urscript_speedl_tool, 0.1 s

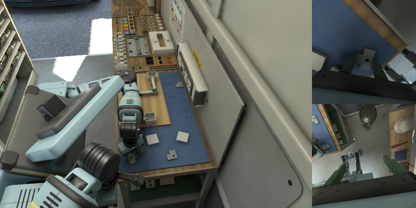R -123 670 267, 0 100 0, 14 0 -99, 110. L -109 985 595, 0 100 0, -83 0 -55, 47. Base. Camera 1009, 0 72 69, 100 -1 0

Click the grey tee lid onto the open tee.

speedl(in_tool([0.000, 0.000, 0.000, 0.00, 0.00, 0.00]), a=5) # right
rq_move(0) # right
speedl(in_tool([0.000, 0.000, -0.045, 0.00, 0.00, 0.00]), a=5) # left
rq_move(170) # left
set_base([0.000, 0.000, 0.00])
